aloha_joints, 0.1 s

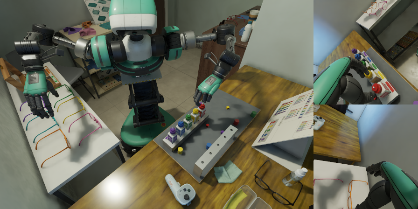R joints 56 119 -20 119 110 -63 18, 443 -398 277, 0 0 -100, 100 0 0, 96, tips 15 -12 123, 21 106 124, 4 106 125, -13 107 122, -28 104 102. L joints 144 78 -120 112 122 -65 -40, 478 247 164, 0 1 -100, -36 93 1, 42, tips 16 -18 124, 23 -75 126, 6 -75 125, -10 -40 66, -22 -39 59. Torso joints 135. Base. Camera 987 -66 706, -70 12 -70, 22 97 -5
[2.517, 1.356, -2.093, 1.961, 2.137, -1.139, -0.699, 0.44, 0.016, -0.018, 0.124, 0.023, -0.075, 0.126, 0.006, -0.075, 0.125, -0.010, -0.040, 0.066, -0.022, -0.039, 0.059, 0.975, 2.085, -0.348, 2.083, 1.924, -1.098, 0.320, 1.00, 0.015, -0.012, 0.123, 0.021, 0.106, 0.124, 0.004, 0.106, 0.125, -0.013, 0.107, 0.122, -0.028, 0.104, 0.102, 0.135, 0.000, 0.000, 0.000]

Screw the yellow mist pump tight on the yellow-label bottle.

[2.597, 1.438, -2.117, 2.149, 1.779, -1.043, -0.051, 0.44, 0.015, -0.018, 0.124, 0.023, -0.076, 0.125, 0.006, -0.075, 0.125, -0.010, -0.040, 0.066, -0.021, -0.040, 0.059, 0.977, 2.086, -0.347, 2.083, 1.924, -1.098, 0.320, 1.00, 0.015, -0.012, 0.123, 0.021, 0.106, 0.124, 0.004, 0.106, 0.125, -0.013, 0.107, 0.122, -0.028, 0.104, 0.102, 0.135, 0.000, 0.000, 0.000]
